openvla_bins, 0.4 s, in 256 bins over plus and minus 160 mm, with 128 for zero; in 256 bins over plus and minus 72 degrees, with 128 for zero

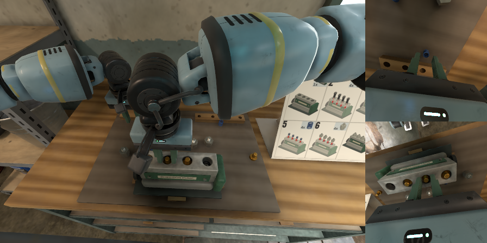R -38 88 368, 0 67 74, -100 -4 3, 23. L -183 -7 561, 1 67 74, -100 -4 4, 31. Base. Head 3 48. Camera 472, 0 -67 -74

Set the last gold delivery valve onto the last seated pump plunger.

138 113 115 128 128 128 60 128 128 128 128 128 128 71 128 128 128 128 128
